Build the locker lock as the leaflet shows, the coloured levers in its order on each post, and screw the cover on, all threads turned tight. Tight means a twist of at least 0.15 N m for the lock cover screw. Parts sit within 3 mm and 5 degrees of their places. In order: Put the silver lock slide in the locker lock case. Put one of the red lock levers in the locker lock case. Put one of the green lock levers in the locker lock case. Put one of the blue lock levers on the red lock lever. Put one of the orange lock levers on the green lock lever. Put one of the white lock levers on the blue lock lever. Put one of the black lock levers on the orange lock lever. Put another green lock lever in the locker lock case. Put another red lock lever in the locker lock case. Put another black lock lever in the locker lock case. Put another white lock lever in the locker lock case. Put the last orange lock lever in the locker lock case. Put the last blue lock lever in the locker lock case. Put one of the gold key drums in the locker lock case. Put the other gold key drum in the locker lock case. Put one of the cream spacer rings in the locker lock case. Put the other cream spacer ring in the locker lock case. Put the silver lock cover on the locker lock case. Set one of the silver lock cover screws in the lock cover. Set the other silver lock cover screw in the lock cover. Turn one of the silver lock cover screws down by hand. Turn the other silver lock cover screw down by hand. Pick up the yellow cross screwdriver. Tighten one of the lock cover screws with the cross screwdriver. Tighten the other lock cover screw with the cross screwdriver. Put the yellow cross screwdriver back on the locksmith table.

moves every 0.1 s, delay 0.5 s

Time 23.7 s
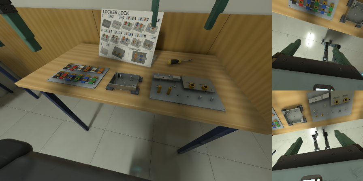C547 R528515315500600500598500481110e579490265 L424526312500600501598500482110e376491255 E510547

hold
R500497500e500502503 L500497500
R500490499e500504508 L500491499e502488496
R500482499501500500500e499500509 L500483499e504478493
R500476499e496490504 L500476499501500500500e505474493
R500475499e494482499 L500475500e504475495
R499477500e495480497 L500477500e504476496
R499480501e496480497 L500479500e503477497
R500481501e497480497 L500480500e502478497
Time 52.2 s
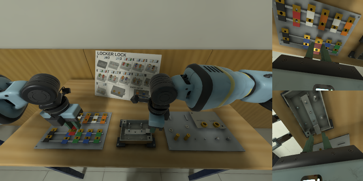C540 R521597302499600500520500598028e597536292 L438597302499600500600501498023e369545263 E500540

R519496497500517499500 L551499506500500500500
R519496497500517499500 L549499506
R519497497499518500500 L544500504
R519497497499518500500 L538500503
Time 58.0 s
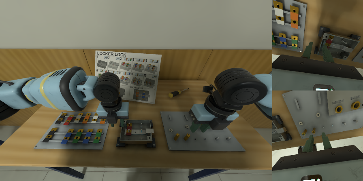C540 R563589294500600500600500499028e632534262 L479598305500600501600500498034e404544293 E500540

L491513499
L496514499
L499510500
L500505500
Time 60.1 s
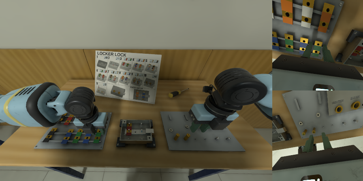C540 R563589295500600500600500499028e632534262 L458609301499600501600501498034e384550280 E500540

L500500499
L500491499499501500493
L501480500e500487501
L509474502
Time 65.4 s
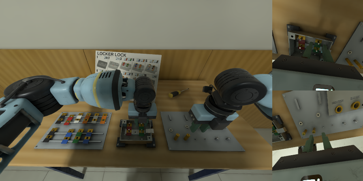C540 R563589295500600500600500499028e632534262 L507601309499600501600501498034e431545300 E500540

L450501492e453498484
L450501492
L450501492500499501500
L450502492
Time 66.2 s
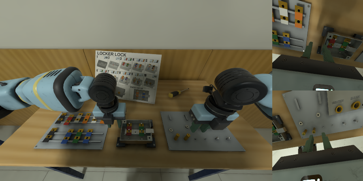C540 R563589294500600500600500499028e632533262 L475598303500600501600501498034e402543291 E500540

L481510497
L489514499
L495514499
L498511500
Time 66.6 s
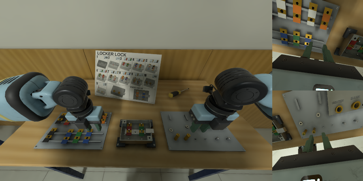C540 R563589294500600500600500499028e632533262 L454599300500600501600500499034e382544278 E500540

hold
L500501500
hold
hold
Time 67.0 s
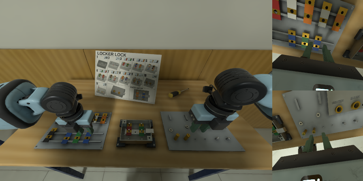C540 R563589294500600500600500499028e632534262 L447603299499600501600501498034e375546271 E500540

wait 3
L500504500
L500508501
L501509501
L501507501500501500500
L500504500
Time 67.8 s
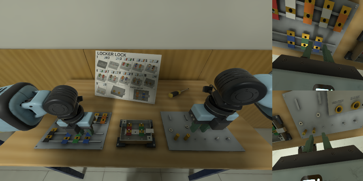C540 R563589295500600500600500499028e632534262 L446605299499600501600501499034e375547271 E500540

hold
L500501500500500500484
hold
hold
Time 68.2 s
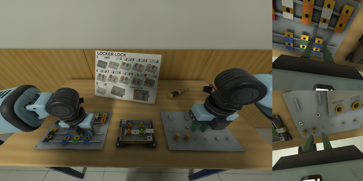C540 R563589294500600500600500499028e632534262 L447609299499600501600501498034e375549271 E500540

hold
L499496500500500500492
L499486500
L504477500
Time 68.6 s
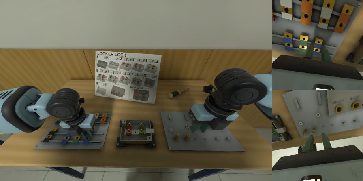C540 R562589295500600500600500499028e632534262 L447609299500600501600501498023e375549271 E500540

L512473501500500500504
L522479504e519486519
L533489506
L542497508
L547500508
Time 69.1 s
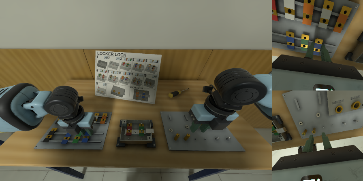C540 R563589294500600500600500499028e632534262 L447605299500600501600500498023e375548271 E500540

L550500509
L551501509
L547501508e544498522
L541500507e537496516
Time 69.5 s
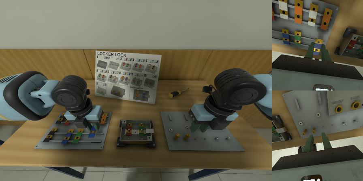C540 R563589295500600500600500499028e632534262 L458598301499600501600501498023e382543278 E500540

L532501505
L522504504
L513508502
L506510501
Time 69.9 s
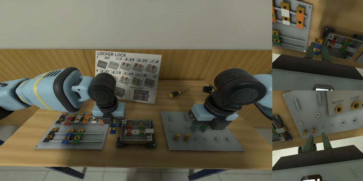C540 R562589295500600500600500499028e632534262 L480598305499600500600501498023e401544291 E500540

L502509501
L501505500
hold
hold
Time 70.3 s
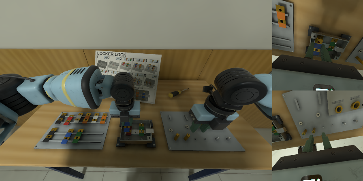C540 R562589294500600500600500499028e632533262 L492599307499600501600501498023e415543297 E500540

hold
hold
hold
hold
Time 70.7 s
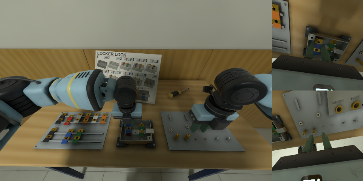C540 R563589294500600500600500499028e632533262 L494602307499600501600501498023e417545297 E500540

L500501500
L499503500499500500500
L499504500
L500505500
L500505500
L500505500
L500505500
L500505500
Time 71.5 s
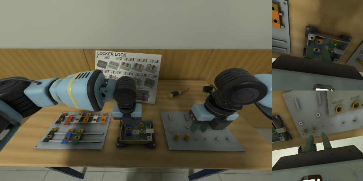C540 R563589294500600500600500499028e632533262 L493603307499600500600501498023e417546297 E500540

L500505500
L500505500
L500505500
L500505500
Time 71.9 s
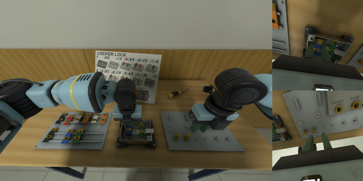C540 R563589294500600500600500499028e632533262 L493605307499600500600501498023e417547297 E500540

L500504500
hold
hold
hold
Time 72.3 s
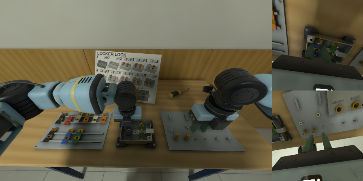C540 R563589294500600500600500499028e632533262 L493607307499600500600501498023e417548297 E500540

L500500500500500500510
L500500500500500500507
hold
hold
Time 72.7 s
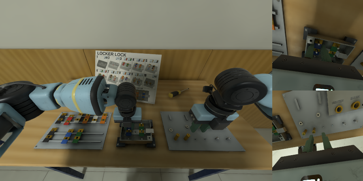C540 R563589294500600500600500499028e632533262 L493609307499600500600501498023e417549297 E500540

L500495500
L500486500
L498479501500500500504
L495477502
L489481505e490487497
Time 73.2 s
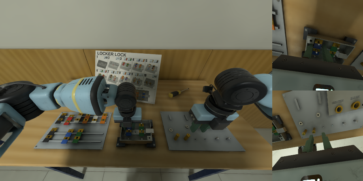C540 R563589294500600500600500499028e632533262 L493609307499600500600501498030e417549297 E500540

L481490509
L472497513
L463500517
L457501520
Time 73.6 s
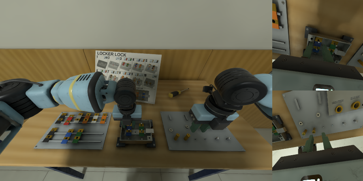C540 R563589294500600500600500499028e632533262 L493603307499600500600501498034e416547297 E500540

L455501522500499500500
L459502520e472499485
L466503516e478498487
L475506512
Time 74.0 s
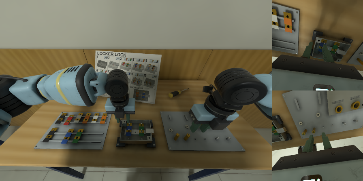C540 R563589294500600500600500499028e632534262 L483598312499600500600501498034e406544293 E500540

L483510508
L490513505
L496514502
L499511500
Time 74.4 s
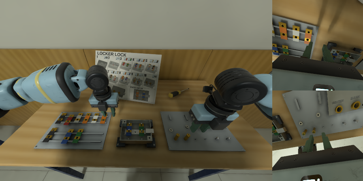C540 R563589294500600500600500499028e632533262 L467598320500600500600500498034e396544288 E500540

hold
hold
hold
hold
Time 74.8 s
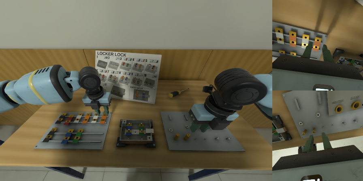C540 R563589294500600500600500499028e632534262 L458602324499600500600501499034e391546285 E500540

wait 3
L501504501501500500500
L502508501
L502509500
L500508500
hold
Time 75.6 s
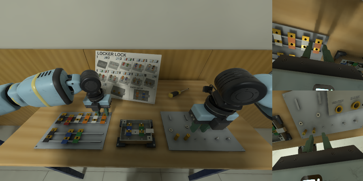C540 R563589294500600500600500499028e632534262 L458605324499600500600501499034e391547285 E500540

hold
L500501500500500501484
hold
L500501500500500500500
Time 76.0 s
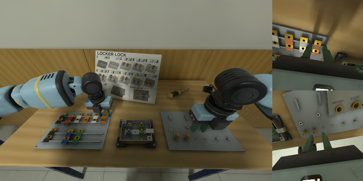C540 R563589294500600500600500499028e632534262 L459608324499600501600501498034e392549286 E500540

hold
L499495500
L499485500500501500492
L505476498500501500500
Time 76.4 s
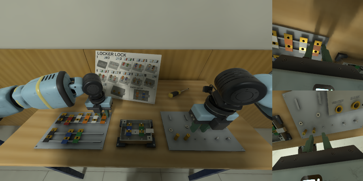C540 R563589295500600500600500499028e632534262 L459609324499600501600501498023e392549286 E500540

L514473495e509485506
L525479492e516487510
L536490490e524493514
L544498487e532497517
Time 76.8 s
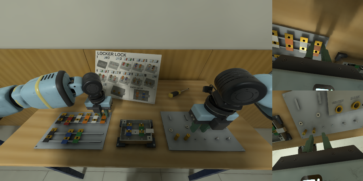C540 R563589294500600500600500499028e632534262 L459607324499600501600501498023e392549286 E500540

L549501485
L551501485
L551501485
L548501485
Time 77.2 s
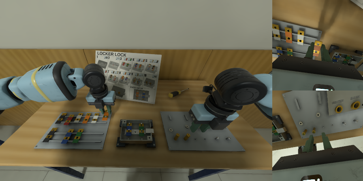C540 R563589295500600500600500499028e632534262 L466598321499600501600501498023e395544288 E500540

L545501486e541498509
L536501489
L524503493
L514507496
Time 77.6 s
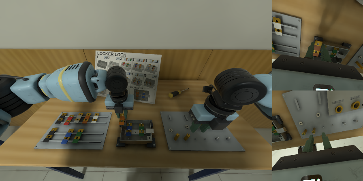C540 R563589294500600500600500499028e632534262 L488598315499600501600501498023e411543295 E500540

L507511498499500500500
L503509499
L501504500
hold
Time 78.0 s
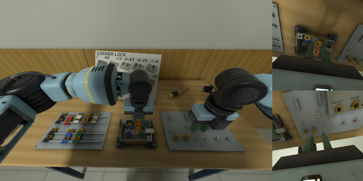C540 R562589294500600500600500499028e632533262 L506599309499600501600501498023e430543299 E500540

L500500500
hold
hold
hold
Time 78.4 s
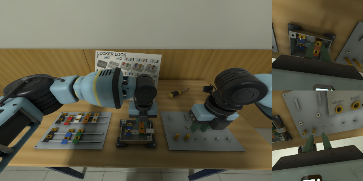C540 R562589294500600500600500499028e632533262 L508602308499600500600501498023e432545300 E500540

hold
L500501500
L500503500500500499500
L500505500
L499505500
L500505500
L500505500
L500505500
L500506500
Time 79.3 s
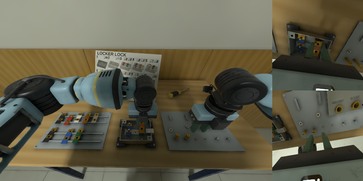C540 R563589294500600500600500499028e632533262 L509603308500600500600500498023e432546300 E500540

L500506500
L500505500
L500505500
L500505500
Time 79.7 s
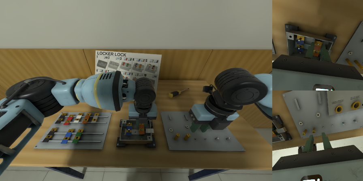C540 R563589294500600500600500499028e632533262 L508605308500600500600500498023e432548300 E500540

L500503500
L500501500
hold
hold
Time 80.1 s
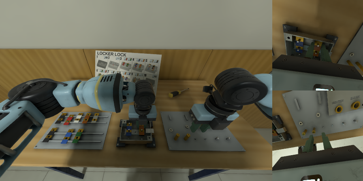C540 R563589294500600500600500499028e632533262 L508608308500600500600500498023e432549299 E500540

L500501500500500500510
L500501500500500500507
hold
hold
L500495500
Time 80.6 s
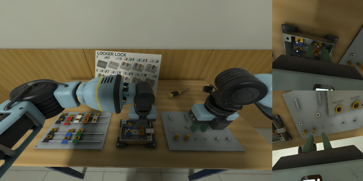C540 R563589294500600500600500499028e632533262 L508609309500600501600500498023e432550300 E500540

L500485500
L498478501500500500504
L494477501e493484499
L487481503
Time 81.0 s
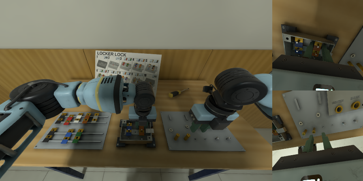C540 R563589294500600500600500499028e632533262 L508609308500600501600500498030e432550299 E500540

L479490505
L468497506
L458499509
L453500510
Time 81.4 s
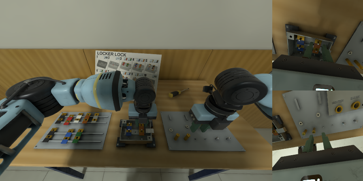C540 R562589294500600500600500499028e632533262 L508603309500600501600500498034e431547300 E500540

L450501510500499500500e457499486
L450501510e459499484
L451501510e461499482
L451500511
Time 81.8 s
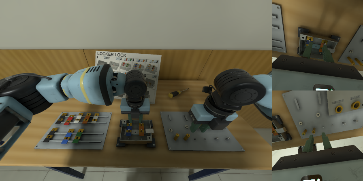C540 R562590295500600500600500499028e632534262 L499599311500600501600500498034e422544298 E500540

L451500511500500501500
L454501509
L461503508
L472505506
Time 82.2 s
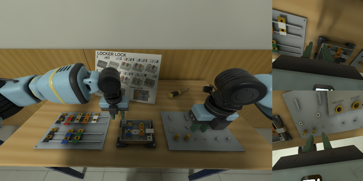C540 R563589294500600500600500499028e632534262 L478598315500600501600500498034e404544292 E500540

L481510504
L489513503
L495514501e498502498
L499510500
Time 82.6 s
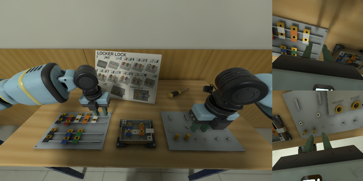C540 R563589294500600500600500499028e632533262 L457598320500600500600500498034e388544283 E500540

L500504500
hold
hold
hold
